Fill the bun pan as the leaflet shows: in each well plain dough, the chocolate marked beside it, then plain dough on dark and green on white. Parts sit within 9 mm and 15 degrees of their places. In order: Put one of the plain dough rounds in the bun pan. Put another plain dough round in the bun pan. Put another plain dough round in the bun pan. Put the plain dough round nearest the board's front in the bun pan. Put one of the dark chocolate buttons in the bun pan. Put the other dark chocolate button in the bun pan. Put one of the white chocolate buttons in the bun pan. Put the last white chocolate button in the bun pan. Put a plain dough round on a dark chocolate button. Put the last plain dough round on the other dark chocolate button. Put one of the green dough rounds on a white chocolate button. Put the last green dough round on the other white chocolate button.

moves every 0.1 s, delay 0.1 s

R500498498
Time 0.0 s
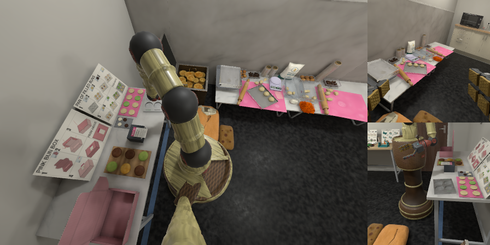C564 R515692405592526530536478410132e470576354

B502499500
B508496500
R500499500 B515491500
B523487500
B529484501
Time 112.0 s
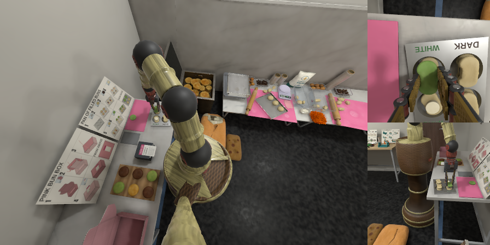C564 R442745402500600500600500496031e469585356

R501504499
hold
hold
hold
hold
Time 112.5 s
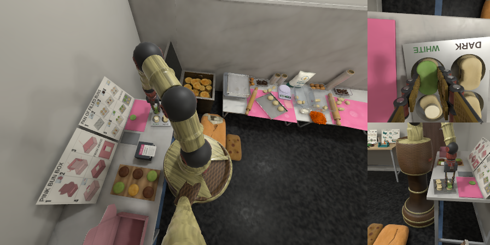C564 R442747402500600500600500496031e469587357

R500498499500500500525
hold
hold
hold
hold
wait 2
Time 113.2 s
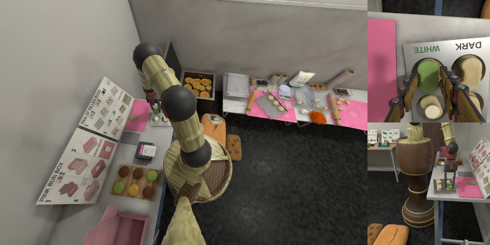C564 R442747402500600500600500496046e469587357

hold
hold
hold
R500491498501500500512
R497483497502499501500
R487480493505499502500
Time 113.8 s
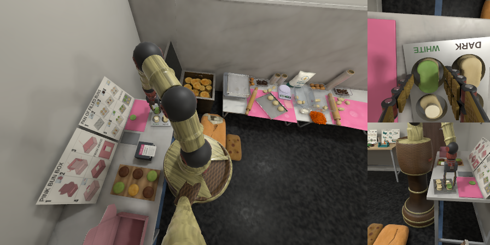C564 R442746401500600500600500496056e469586356

R475483487507500502500
R463489484509500502500
R456495482510500502500
R453498480510499503500
R453498480510499503500
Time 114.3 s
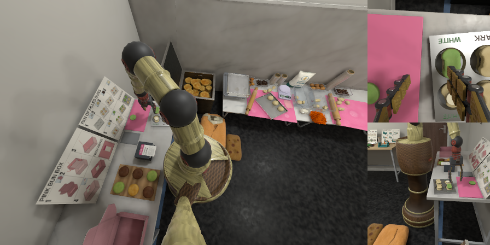C564 R428740396497599513600503497068e462580346

R454498480510500503500
R454498480511500504500
R457498481510500504500
R461499483509500504500
R468499487508500503500
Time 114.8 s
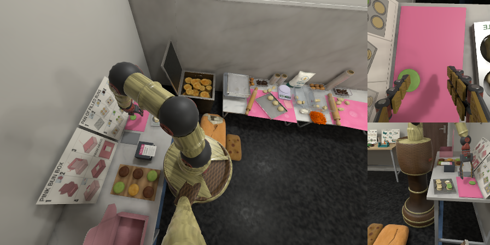C564 R403740386492595531600509499068e454587329

R476499490506500502500
R488498495
hold
R502499500
hold
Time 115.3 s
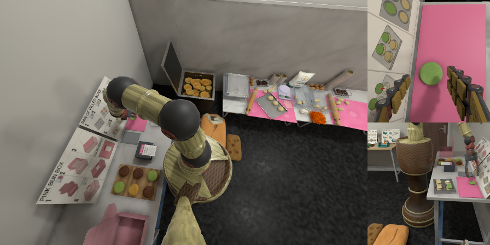C564 R392740382490591539599511500068e452592322

hold
hold
R502499501
hold
hold
hold
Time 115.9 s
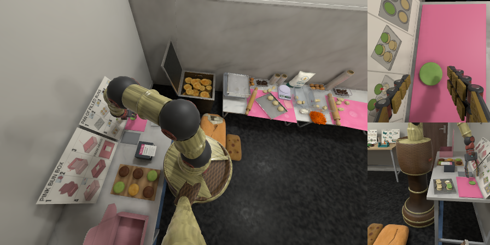C564 R392740382489591539599512500068e452592322

R501505503493500498500
R500511507486500496500
R499515510482500495500
R499515509481500495500e482513537
R500515506481500495500
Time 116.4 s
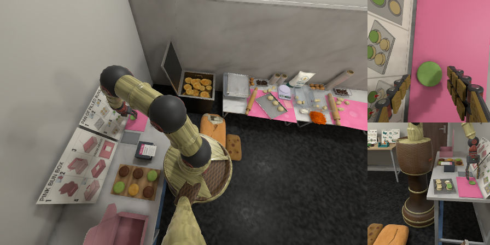C564 R392745385495598521600505498068e445591333

R501513503483499496500
R500513501488499498500
R500512500
R501508499
hold
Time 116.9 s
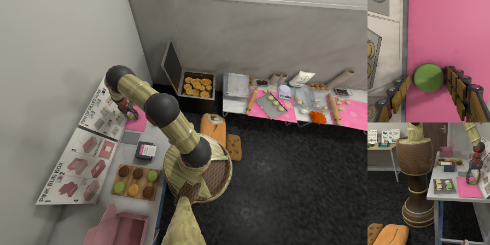C564 R392753386500600500600500498068e441600343

hold
R501498500
R501498500500500500463
hold
hold
hold
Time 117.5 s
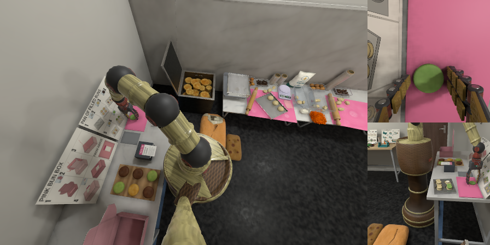C564 R392753386500600500600500498068e441601344

hold
hold
hold
hold
hold
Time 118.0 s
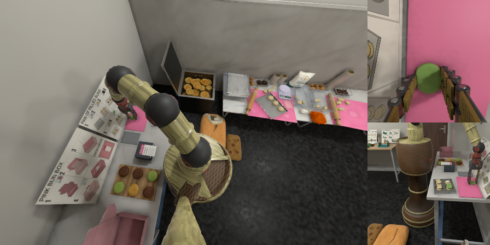C564 R392753386500600500600500498040e441601344

hold
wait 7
R501497499
R501490499
R503481499
R510471499
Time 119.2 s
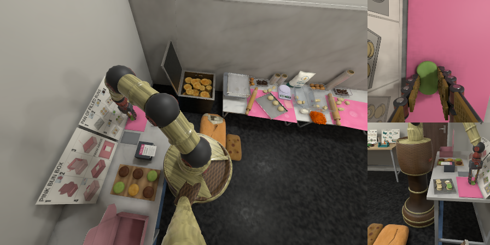C564 R392752386500600500600500498032e442600343

R521468498500500500497
R535475497500500500496
R548487495499500500509
R554495496499500500490
R555498496
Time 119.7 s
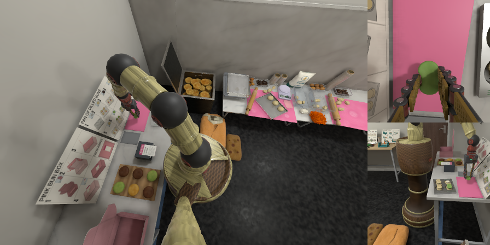C564 R405740385499600500600501498031e451586342

R555499495500500499505
R554499495
R551500495
R545502495500500499508
R533506496
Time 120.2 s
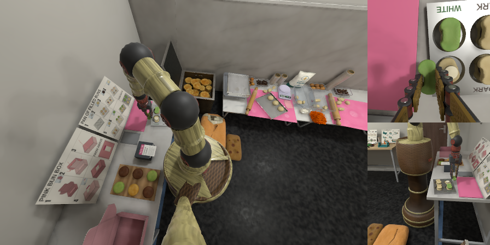C564 R433740383499600500600501498022e465578344

R520511497
R509511499
R503509499500500499500
R501506499
R500504498
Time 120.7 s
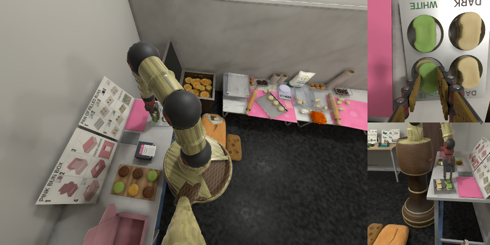C564 R443745382500600500600500498031e468580347

R500501499
hold
R500498499500500500525
hold
hold
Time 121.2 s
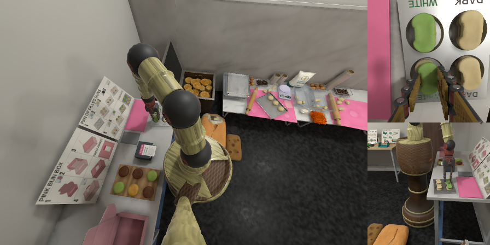C564 R443746382500600500600500498031e467581347

hold
R501499499
hold
hold
hold
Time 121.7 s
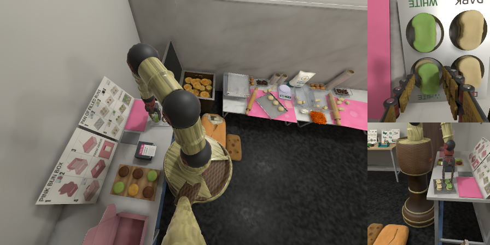C564 R443747382500600500600500498056e467581347

hold
hold
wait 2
R500498498
hold
R500498498
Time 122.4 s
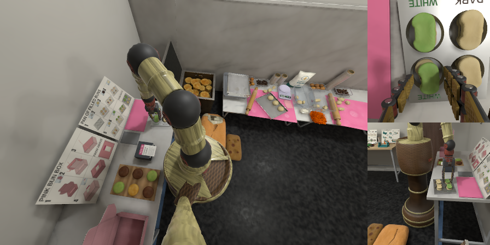C564 R443747382500600500600500498056e467581347

hold
hold
R500491499500500500524
R501482499501500500500
R502472497507500500500
R504467493512500500500
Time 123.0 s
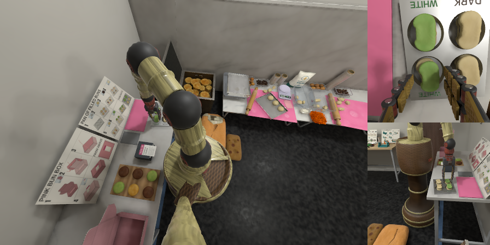C564 R443743382500600500600500498056e468579345

R505466490513500501500
R506469488513500501500
R507472488512500500500
R507473489512500500500
R507474489512500501500e522492460
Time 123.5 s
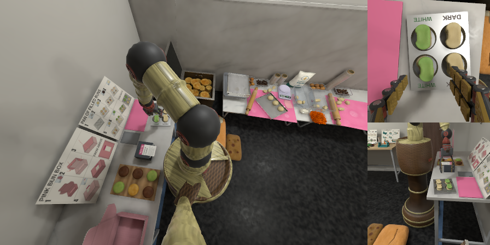C564 R445727377499597522600502498080e477567325

R508475488511500501500
R507477489510500500500
R505483492507501500500
hold
R501498500
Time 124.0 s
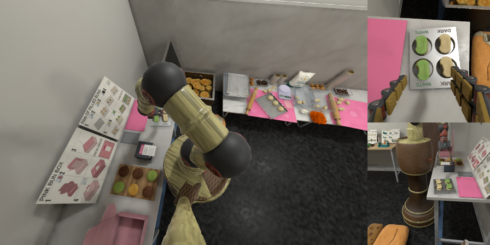C564 R448716372498591540600503499080e490565305

hold
R501499501500500500500
hold
hold
hold
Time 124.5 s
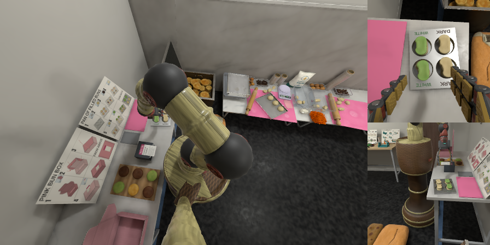C564 R449716372498591541600503498080e491565304

hold
R501499500
R502499500
hold
hold
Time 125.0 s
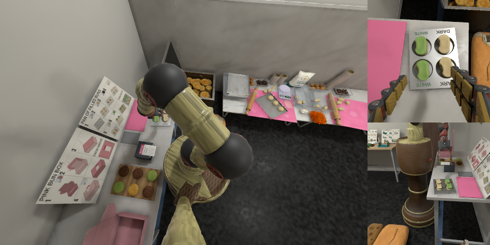C564 R449716372498591540600503498080e491565305

hold
hold
hold
hold
hold
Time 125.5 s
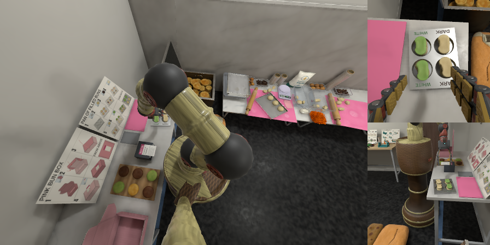C564 R449716372498591540600503498080e491565305

hold
hold
hold
hold
hold
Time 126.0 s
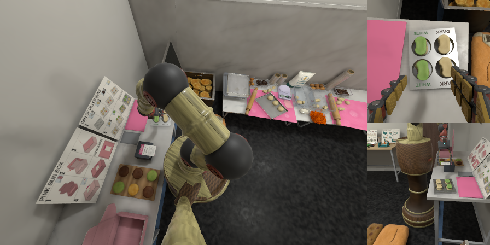C564 R449716372498591541600503498080e491565305

done
